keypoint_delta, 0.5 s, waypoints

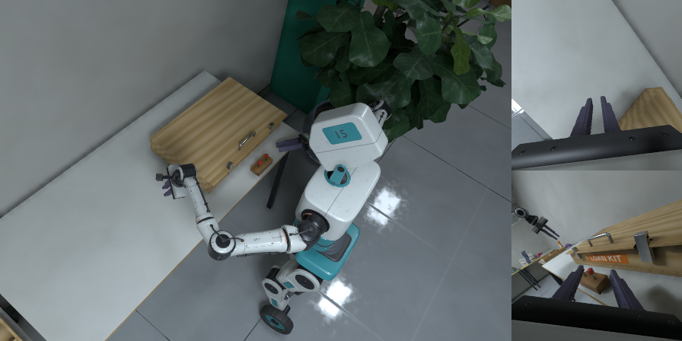R 343 1640 1297, -96 18 -22, -8 57 82, 64. L -172 1508 913, -35 91 23, -31 -34 89, 20. Base. Camera 2528, 11 82 57, 99 -13 0

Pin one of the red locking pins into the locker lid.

R486533498530501457484433474 L500500500 B500500500
